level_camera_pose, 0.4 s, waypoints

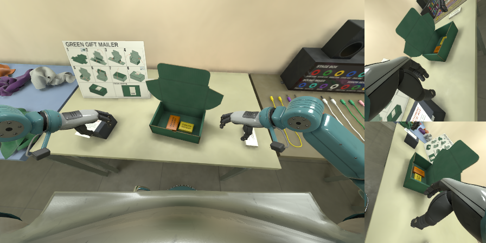R 204 435 231, 0 100 0, -76 0 65, 76, tips 15 2 124, 21 92 125, 4 92 125. L -315 415 234, 0 99 13, -70 9 -70, 37, tips 15 -21 124, 21 -73 125, 4 -73 125. Base. Head 0 57. Camera 566, 0 84 54, 100 0 0
R551609308500600500424500565076t500500500i500500500m500500500 L421604308500599513430509430037t500500500i500500500m500500500 B500500500 E500500

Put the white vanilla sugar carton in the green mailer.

R579611316500600500402500521078t500499500i500501500m500501500 Lt500501500i500499500
